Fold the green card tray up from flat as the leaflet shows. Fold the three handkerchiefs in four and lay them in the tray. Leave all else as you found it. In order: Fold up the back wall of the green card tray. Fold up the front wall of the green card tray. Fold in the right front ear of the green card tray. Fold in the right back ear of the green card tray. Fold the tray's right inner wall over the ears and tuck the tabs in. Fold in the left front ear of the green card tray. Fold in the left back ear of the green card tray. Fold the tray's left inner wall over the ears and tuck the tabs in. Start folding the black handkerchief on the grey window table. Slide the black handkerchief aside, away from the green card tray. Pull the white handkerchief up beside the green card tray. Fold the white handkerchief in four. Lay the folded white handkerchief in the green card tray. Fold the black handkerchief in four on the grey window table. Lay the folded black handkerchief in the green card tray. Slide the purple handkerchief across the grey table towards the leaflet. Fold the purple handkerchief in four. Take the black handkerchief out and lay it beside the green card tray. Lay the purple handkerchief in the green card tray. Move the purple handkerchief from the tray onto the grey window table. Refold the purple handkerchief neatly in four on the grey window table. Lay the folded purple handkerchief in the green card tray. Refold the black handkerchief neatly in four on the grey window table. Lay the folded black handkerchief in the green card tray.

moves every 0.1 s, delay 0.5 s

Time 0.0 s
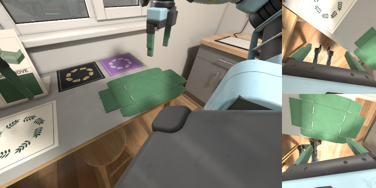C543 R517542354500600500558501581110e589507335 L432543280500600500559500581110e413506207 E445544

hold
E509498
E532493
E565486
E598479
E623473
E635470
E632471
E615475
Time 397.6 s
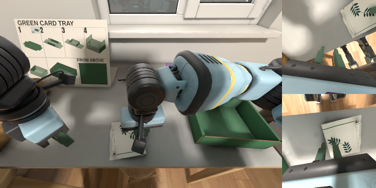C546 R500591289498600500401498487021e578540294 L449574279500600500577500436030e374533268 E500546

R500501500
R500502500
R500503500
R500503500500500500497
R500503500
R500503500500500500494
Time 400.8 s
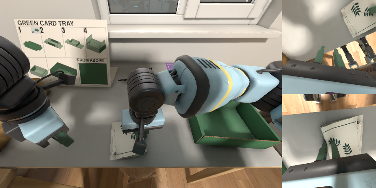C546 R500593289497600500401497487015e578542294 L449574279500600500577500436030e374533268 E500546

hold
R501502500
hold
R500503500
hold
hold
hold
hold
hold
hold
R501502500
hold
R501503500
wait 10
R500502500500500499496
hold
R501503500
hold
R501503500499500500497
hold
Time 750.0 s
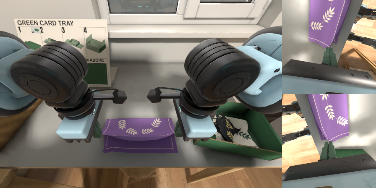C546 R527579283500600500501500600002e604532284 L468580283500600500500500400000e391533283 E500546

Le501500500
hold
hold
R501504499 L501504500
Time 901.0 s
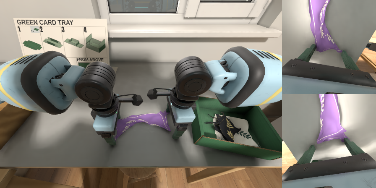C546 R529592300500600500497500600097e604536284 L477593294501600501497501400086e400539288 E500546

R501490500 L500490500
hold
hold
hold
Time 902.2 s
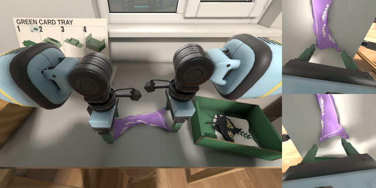C546 R526585300499600499498501600079e602533285 L476588293501600498498498400086e399537288 E500546

R471502501500499502500 L500498500500498498500
R473501502500499502494 L500497500500498498500
R477502501500499502500 L500499499500498498500
R483501501500499502500 L500499500
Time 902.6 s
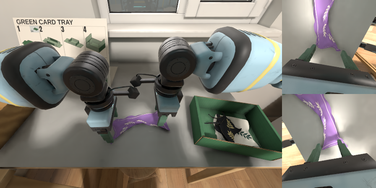C546 R516583301496600499499501600054e594532289 L476587293504600498501498400083e397537287 E500546

R492501500 L500499500500499499500
R498500500
R500500500
hold
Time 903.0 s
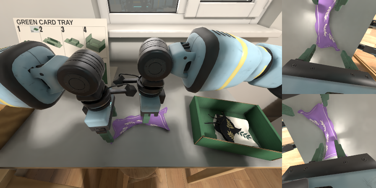C546 R503583302493600498497501600035e583532292 L476587293507600498504498400083e395537286 E500546

R500502500500500500494 L499502500500501501497
R498508501501501498500 L496507499500504503500
R495515501501502496500 L494513499500506505500
R495520501 L494517499500504504500
R497519501 L497517499
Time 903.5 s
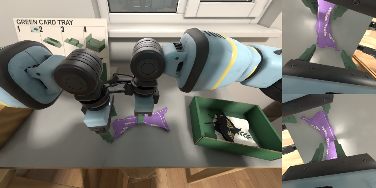C546 R499583302492600498496501600035e580533293 L476586293509600499506498400083e394537285 E500546

R499512500 L499510500
Re499498500
L500503500
hold
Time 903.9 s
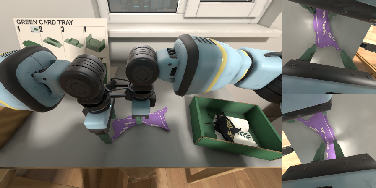C546 R497588302495600499498501600029e577534294 L474590293504600498500498400080e395538286 E500546

R500501500
R500503500 L500506500
R500506501 L500508500
R500509501 L499510500
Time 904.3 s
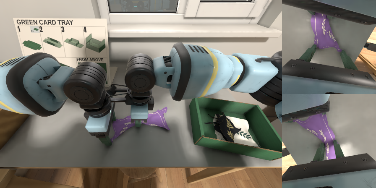C546 R497592303495600499498500600029e576536294 L474593293504600499500499400080e395540286 E500546

R500510500
R500511500 L499511500
R500512500
hold
hold
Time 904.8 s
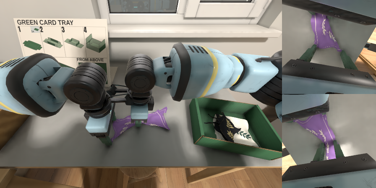C546 R497592303495600500498500600029e576536295 L474593293504600500500500400080e395541286 E500546

hold
R500513500 L499512500498501501500
R500514500499500500500
L499513500499500501500
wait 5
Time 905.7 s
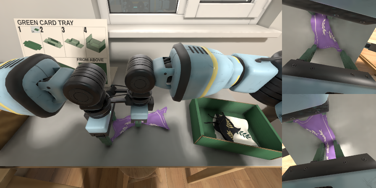C545 R497592303495600501498499600029e576536295 L474593293504600501500501400080e394541286 E500546

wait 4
R500514501 L500513500
R500515501
L500514500
R500515500499500500506
R501514500
R501514499499500500504 L500513501499500500503
R501515498
R501515498499500499505 L499513502
R502515497
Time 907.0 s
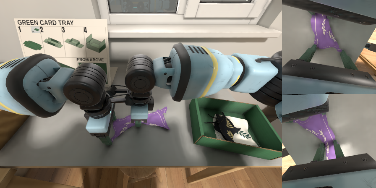C545 R497592303495600501498499600029e576536295 L474593294504600501500501400080e395541286 E500546

R502515497499500499505 L499514502499500501500
R502515496 L499514503
R502515496499500499505 L499513503499500501503
hold
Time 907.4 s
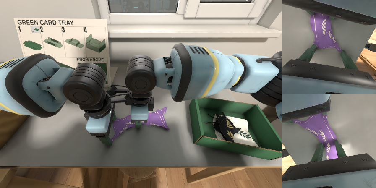C545 R497592303494600501499499600037e576536295 L474593294504600501500501400082e394541286 E500546

R502515497499500499504 L498513504499500501503
R502515496
R502515497499500499505 L498513503
R502515497 L498514503
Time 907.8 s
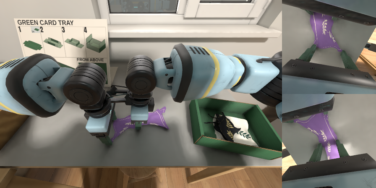C545 R497592303494600501499499600045e577536295 L474593294504600501499501400082e394541286 E500546

R502515497 L498514504
R502515497 L498513504499500501503
R502515497
hold
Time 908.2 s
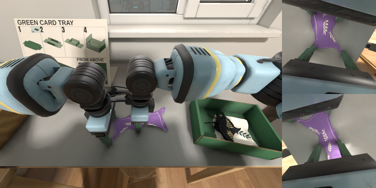C545 R497592302494600501499499600052e577536295 L474593294505600501499501400086e394541286 E500546

R502515498499499499503
hold
hold
hold
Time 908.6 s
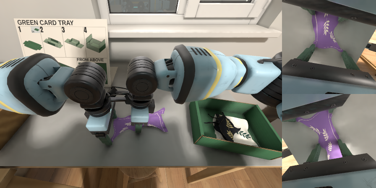C545 R497592301494600501499499600057e577536295 L474593295505600501499501400088e394541286 E500546

hold
R502515499 L497513503
R503515499 L497514504
R503515499499500499503
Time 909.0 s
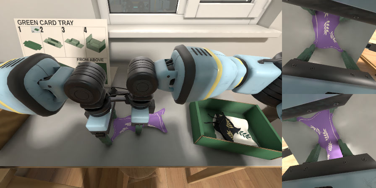C545 R497592301494600501499499600059e577537295 L474593295505600501499501400088e394541286 E500546

R504515498 L496514504
R504515498499500498504
R504515498 L496513504499499502500
R504515498499500498504 L496514504499499502503
R504515497 L496514503
R504515498500500499504 L496514502
R505515497 L495514502
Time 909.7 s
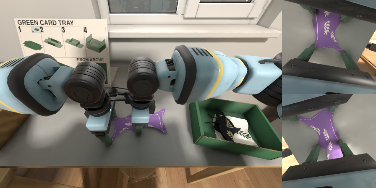C545 R497592300494600501499499600061e578537295 L474593295505600501498501400089e394541286 E500546

R505515497499500498505
R505515496 L495514502
R505516496 L495514502499500502503
hold
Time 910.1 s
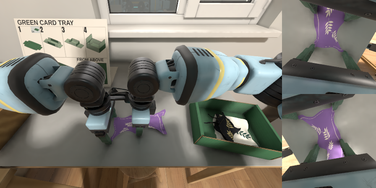C545 R498592300494600501499499600067e578537295 L474593296505600501499501400091e394541286 E500546

R505515496 L495514502
hold
R505515497499499498503
hold
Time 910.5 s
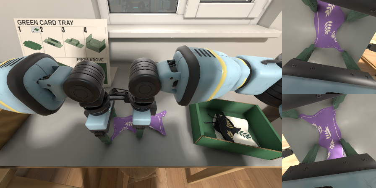C545 R498592299494600501500499600074e578537294 L473593296505600501499501400091e394541286 E500546

hold
hold
hold
R505512496
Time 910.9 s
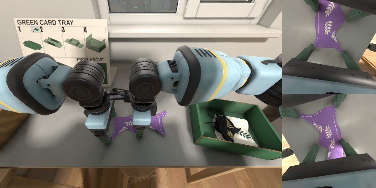C545 R498592299494600501500499600073e579537294 L473593296506600501499501400094e393541285 E500546

R506508495
R504503497
R500499501500499498476
R496497504500499497500
R494496506499498496479
R495499505499498496500
R496503504
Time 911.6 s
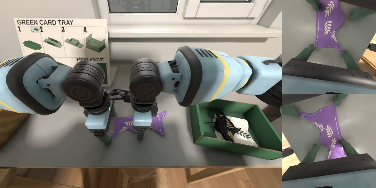C545 R499592298494600501500499600076e579536294 L473593296505600501499501400094e393541285 E500546

hold
hold
hold
hold
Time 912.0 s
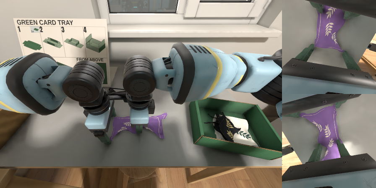C545 R498591299499600500498500600049e576535295 L473593296505600501499501400094e393541285 E500546

hold
R499502502
hold
hold
R499501502
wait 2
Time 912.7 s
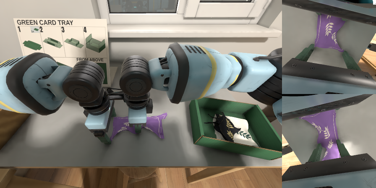C545 R497591299500600500497500600049e574535295 L473593296505600501499501400094e393541285 E500546

R498501501
R498501501500501500500
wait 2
R499502502
R499504502 L496513501
R499507501
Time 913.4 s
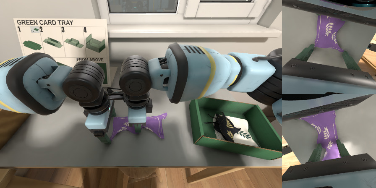C545 R497592300500600500497500600049e573535295 L473593296505600501499501400094e393541285 E500546

R499508501
R499510501
R500512501
hold
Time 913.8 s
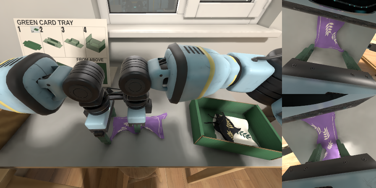C545 R496592300500600500498500600049e573535295 L473593296505600501499501400094e393541285 E500546

R500513501
hold
hold
R499513501500500499500
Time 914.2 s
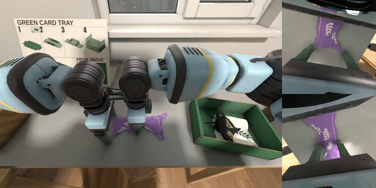C545 R496592300500600500498500600048e573536295 L473593296505600501499501400094e393541285 E500546

hold
R500513501499500499500 L496513501498500502500
hold
hold
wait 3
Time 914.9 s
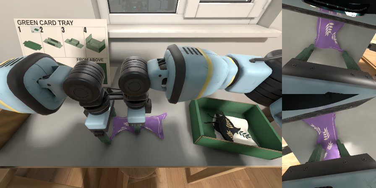C545 R496592300500600499498501600048e573536295 L473593296505600501499501400094e393542285 E500546

R500514500499500500503 L495513500
hold
R501513499499500499505 L495513499
hold
R501513498499500499505
R501514498
R501514498499500499505 L496514500
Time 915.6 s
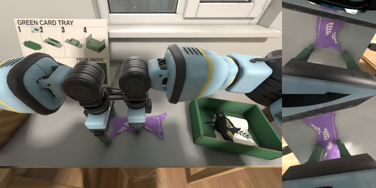C545 R496592300500600499498501600050e573536295 L473593296505600501499501400094e393541285 E500546

R501513497
R501513498499500499505
R501514497 L495513499
R501514498499500499505
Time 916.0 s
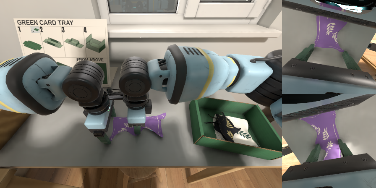C545 R496592300500600499498501600058e573536295 L473593296505600501499501400094e393541285 E500546

R501513497
R501513498499500499503
R501514498
R501514498
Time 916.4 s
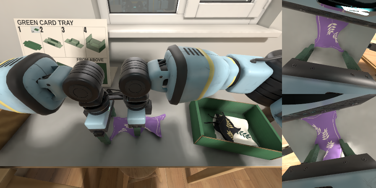C545 R496592299500600499498500600066e573536295 L473593296505600501499501400094e393542285 E500546

hold
hold
L496509499
L497505499
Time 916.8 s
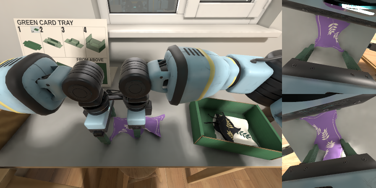C545 R496592298500600499499501600072e573536295 L473593296505600501499501400094e393542285 E500546

L497502499
L498499499
L499495500
L501493501500500499490
L504495501500501495489
L506498500499502492500
L507500500499502492500
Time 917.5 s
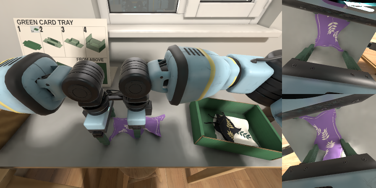C546 R497592298500600499499501600072e573536295 L472593295504600500499500400094e393541285 E500546

L507501500500502494500
L504504500500501497500
L501507500
hold
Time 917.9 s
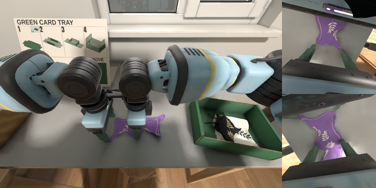C546 R497592298500600499499501600072e573536295 L473591295508600500498500400083e392541284 E500546

hold
L500501501
hold
hold
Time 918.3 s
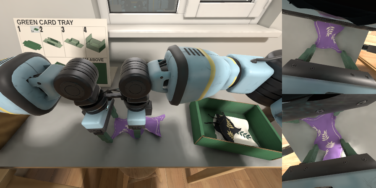C546 R497592298500600499499501600072e573536295 L475591295515599499496500400083e391543283 E500546

hold
L500501501
L500502502
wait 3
L501500501500501500495
L503501501500502500500
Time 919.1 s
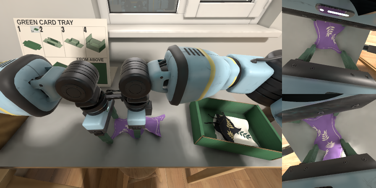C546 R497592298500600499499501600072e573536295 L475592295515599499496500400083e391544283 E500546

L503501501
hold
hold
hold
hold
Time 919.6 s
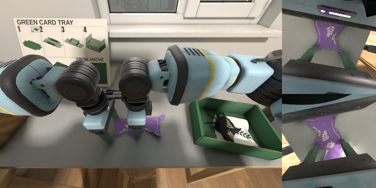C546 R497592298500600499499501600072e574536295 L476592295515599499495500400078e391544283 E500546

L500502501
L500505501
L500508500
L499510500
L499512500
L499513500
hold
L499514500
